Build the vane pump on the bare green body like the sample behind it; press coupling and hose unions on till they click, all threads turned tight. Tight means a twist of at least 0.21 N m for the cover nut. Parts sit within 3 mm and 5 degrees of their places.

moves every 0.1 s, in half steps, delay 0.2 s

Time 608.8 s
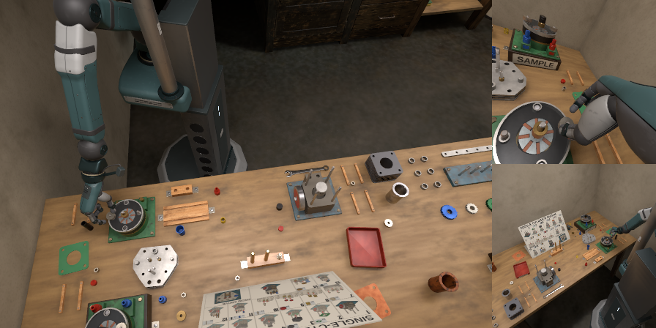C561 R386728334519597485449497414021t516522624i515573625m507543569e399607418

R502492501504482515500t501502500
R502492501507476518500
R501490503509474519500
R503490503508472521500
R503492503507474518500
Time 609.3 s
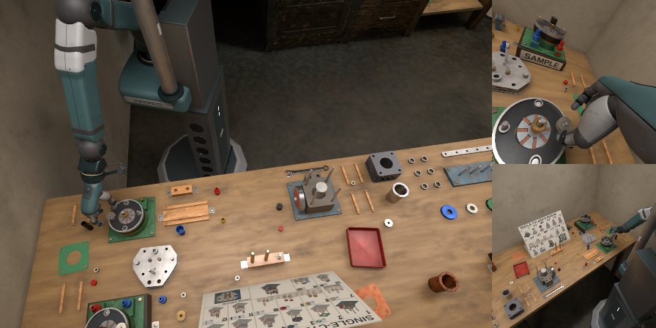C561 R385727334511599490460495408028t515517624i515577625m506543574e399606418

R504494502507480514500
R502496501505486509500
hold
hold
R502500501499492506500t500502500i500498500
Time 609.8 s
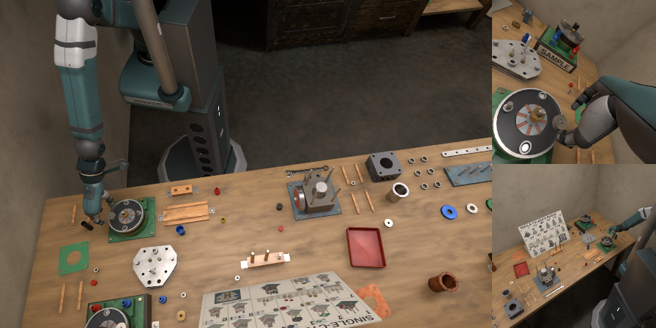C561 R385725335498600498480497402028t515517624i515577625m506543574e400605419

R504500502499482513500t501507499i501494499m500500499
R504502500500476520500t500501500i500499500m500501500
R504502500499472522500t500510499i501490499m500500499
R504504502498470523500t500498501i500501501m500500501
R504502502498472523500t500498500
